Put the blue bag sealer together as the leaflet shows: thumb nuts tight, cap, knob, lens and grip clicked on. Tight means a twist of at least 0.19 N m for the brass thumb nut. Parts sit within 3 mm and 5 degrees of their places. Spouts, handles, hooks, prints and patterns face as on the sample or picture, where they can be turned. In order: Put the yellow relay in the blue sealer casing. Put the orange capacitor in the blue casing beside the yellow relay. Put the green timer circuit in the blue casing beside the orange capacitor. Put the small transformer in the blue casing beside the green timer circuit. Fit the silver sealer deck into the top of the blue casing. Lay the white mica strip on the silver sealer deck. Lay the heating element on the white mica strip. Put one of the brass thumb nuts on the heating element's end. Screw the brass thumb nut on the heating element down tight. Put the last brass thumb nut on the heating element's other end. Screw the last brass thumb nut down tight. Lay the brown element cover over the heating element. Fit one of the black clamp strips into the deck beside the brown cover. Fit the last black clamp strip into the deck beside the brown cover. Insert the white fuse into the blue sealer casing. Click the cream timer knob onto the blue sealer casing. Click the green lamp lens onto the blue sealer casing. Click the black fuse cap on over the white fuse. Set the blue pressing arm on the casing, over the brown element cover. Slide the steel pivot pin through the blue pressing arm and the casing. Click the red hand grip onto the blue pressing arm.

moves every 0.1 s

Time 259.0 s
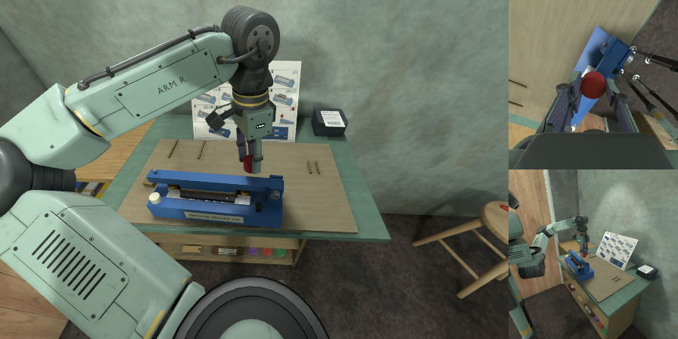C547 R495581335501600500537500407039e422547287

R434500503500516501500e480499450
R434500503500517501500e485500455
R434500503500517501500e490497458
R435500504500516501500e493498464
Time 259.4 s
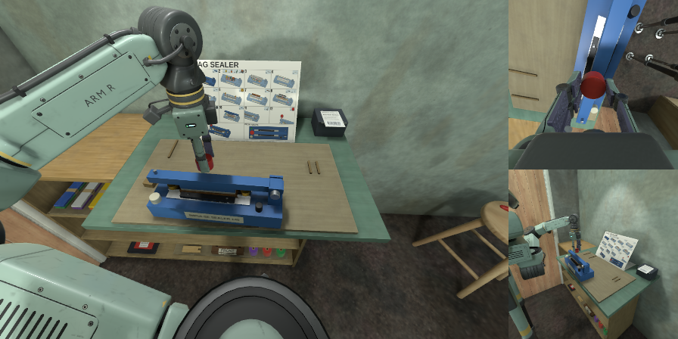C547 R466581336501600500514500401038e415548267

R435499504500516501500e496496468
R438501503500515501500e496502477
R452504502501512501500e497505485
R467508502500509501500e500498487
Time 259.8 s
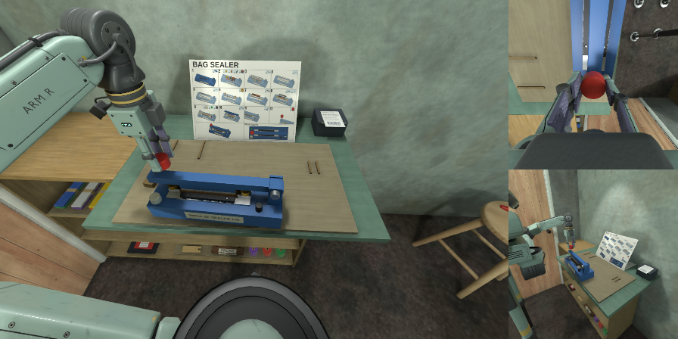C547 R441581338501600500492500400038e413548256

R482509502500505501500e501495492
R493509501e500499496
hold
hold
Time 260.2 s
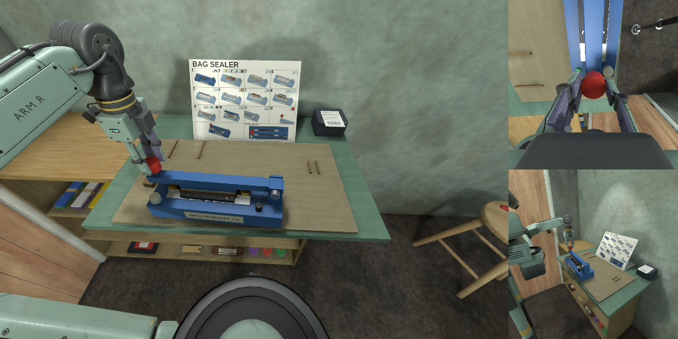C547 R436585338500600500488500401038e413547254

hold
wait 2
R500501500
R500502499
R500503499
